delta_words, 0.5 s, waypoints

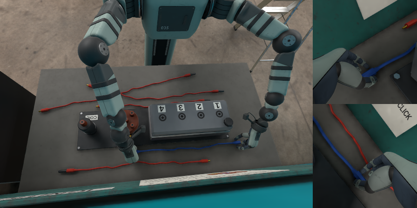R -35 815 84, 9 97 23, 26 20 -94, 9, tips 12 23 104, 13 53 104, 5 37 63, -9 34 56. L 465 817 133, -41 91 -4, -10 0 100, 14, tips 13 -20 105, 13 -58 106, 6 -37 63, -9 -34 55. Base. Camera 829, 7 92 37, 100 -7 0

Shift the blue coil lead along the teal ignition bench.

R down 5 near 14 tipnear 7 ccw 1 tipright 2 open 1t500501500i500505502m500500499r500500501 L down 5 away 1 tipaway 0t499500500i499499499m500500500r500500500 B500500500
